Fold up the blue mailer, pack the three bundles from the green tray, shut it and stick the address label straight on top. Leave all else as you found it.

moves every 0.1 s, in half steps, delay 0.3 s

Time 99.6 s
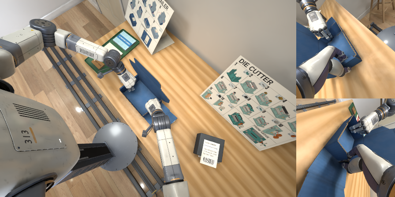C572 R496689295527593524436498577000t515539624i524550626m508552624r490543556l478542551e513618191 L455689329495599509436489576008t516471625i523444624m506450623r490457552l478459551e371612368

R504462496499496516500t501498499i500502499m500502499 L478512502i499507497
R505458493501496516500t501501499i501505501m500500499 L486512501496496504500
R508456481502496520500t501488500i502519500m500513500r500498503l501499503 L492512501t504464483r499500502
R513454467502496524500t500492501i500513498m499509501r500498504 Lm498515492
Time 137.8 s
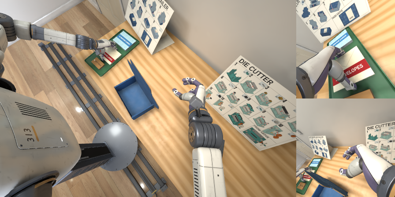C572 R522621299445557561577507564041t515519624i524575625m507575625r490540566l479539560e520586172 L418692397503600500431502428096t516522617i521397625m504399625r488398622l472402605e333598364

Lt499485503i500511502m500508500
Lt499487503i500512503
Lt498488503i500513503m500510501
hold
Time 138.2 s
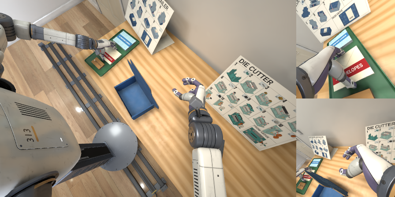C572 R522621299445557561577507564041t515519624i524575625m507575625r490540566l479539560e520586172 L417692397502600499431501428096t516518620i521397625m504398625r488398621l472403606e333597364

hold
L500478500
L500450498
L503420494502500500500t497487503
L506410479502502500500t500485503i500509501m500506500r500502500l501503501
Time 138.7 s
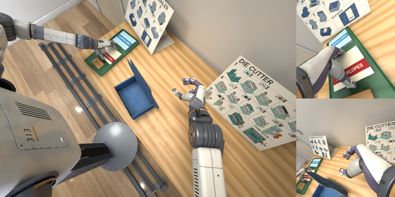C572 R522621299445557561577507564041t515519624i524575625m507575625r490540566l479539560e520586172 L418692397502600499431501428096t516519620i521398625m504398625r488398622l472403606e333597364

L512420453504504498500t501489502i500505499m500504499r500501500l501504502
L513448441502504496500t501504500i500494497m500504499r500503499
L511478461t500497500i500493497m500505499r500504500l500506502
L503494490500502498500t500496500i500497498m500505500r500504500
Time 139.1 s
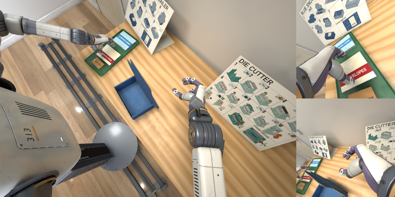C572 R522621299445557561577507564041t515519624i524575625m507575625r490540566l479539560e520586172 L418679395502600500431502428082t514505623i521410628m504407626r488403622l472404607e329590364

Lt500494500i500504499m500505500r500505500l499505501
Lt500495500i500506500m500505500l499501499
Lt500495500i500507500m500505500r500504500l499499499
Lt500495500i500507500m500505500r500505500l499497498
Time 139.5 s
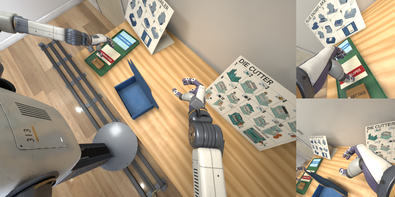C572 R522621299445557561577507564041t515519624i524575625m507575625r490540566l479539560e520586172 L420672387504600501429504430073t515499624i521407625m504414625r488407622l473414610e327586364

Lt500495500i500506500m500505500r500505500l499497498
Lt500495500i500506500m500505500r500505500l499497498
L500500500t500495500i500506500m500505500r500505500l499492498
Lt500495500m500505500r500505500
